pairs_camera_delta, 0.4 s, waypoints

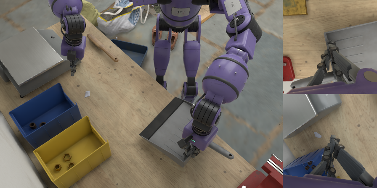R -298 -116 1243, -20 57 79, 98 13 15, 0. L 190 216 1041, -3 65 76, -76 -51 41, 2. Camera 1956, -5 -59 -81

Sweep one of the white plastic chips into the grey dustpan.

R: position x=+0 y=+0 z=+0 | L: position x=+8 y=-11 z=+6 rotation rx=+0.5 ry=-1.6 rz=-2.0 grip=-2
